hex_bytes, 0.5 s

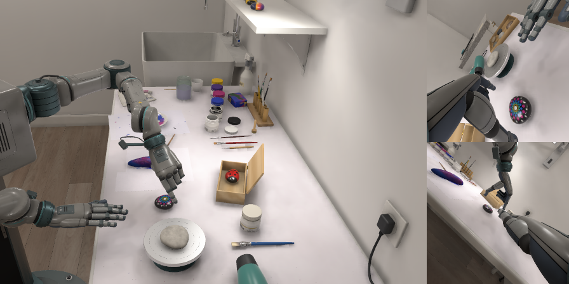R -280 758 735, 37 92 12, 87 -39 29, 26, tips 55 104 74, 26 140 93, 4 149 97, -18 141 93, -40 120 81. L -90 712 871, 26 96 8, -41 3 91, 65, tips 15 10 122, 16 -103 119, 6 -36 87, -9 -31 78, -18 -33 71. Camera 776, 3 52 85, 100 -6 0

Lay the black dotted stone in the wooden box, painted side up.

800800800800800800B878008008008008008008008008008008008008008008008637ED8007A47467DB4D3800800800800800800800800800800800800800800800
